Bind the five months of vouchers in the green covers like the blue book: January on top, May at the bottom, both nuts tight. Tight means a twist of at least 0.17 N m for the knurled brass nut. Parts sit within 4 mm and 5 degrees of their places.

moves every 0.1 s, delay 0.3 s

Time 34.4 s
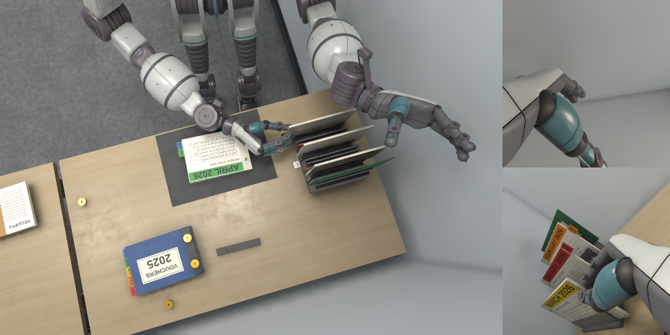C579 R527771327596501527527500404000t521547653i528567655m506568654e388757416 L585668292493444418400498510119t521514652i530370654m506370654e552759432

R459472487e463485493
R455472487e462483494
R454472487e463482496
R454471487501500499500e464479495
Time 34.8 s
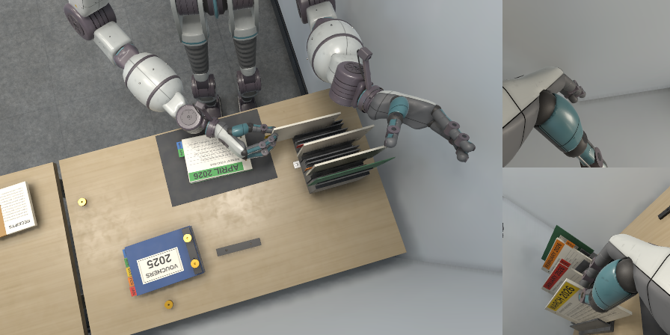C579 R514765323596502527527501404000t521547653i528567655m506568654e376753414 L585668292493444418400498510119t521514652i530370654m506370654e552759432

R455477487505500500500e460475493
R456483486510500501500e456469487
R462493488515500502500
R471501490517500503500
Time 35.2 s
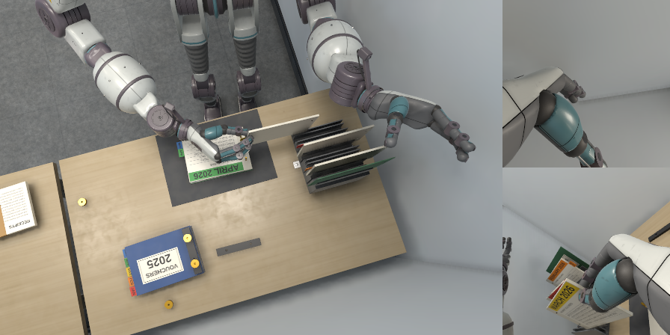C579 R493752317596502527527502404000t521547653i528567655m506567654e355742411 L584668292493444417400498510119t521514652i530370654m506370654e552759432

R478509493519500504500
R482511493519500505500
R483511494519500505500
R482511494519501505500
